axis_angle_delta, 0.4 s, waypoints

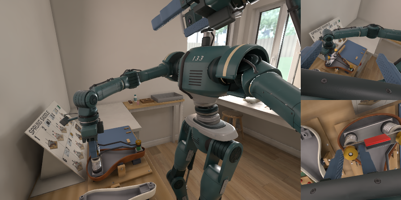R 567 36 145, -1 1 -100, -8 -100 -1, 31. L 348 245 549, 37 -87 -32, -92 -38 -3, 110. Base. Camera 538 553 480, -36 -89 -28, -92 38 -2

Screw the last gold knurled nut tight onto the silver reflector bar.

right position: 0.0 0.0 0.0; rotation: 0.00 0.00 1.00 6.0; gripper: 1.5
left position: 0.0 0.0 0.0
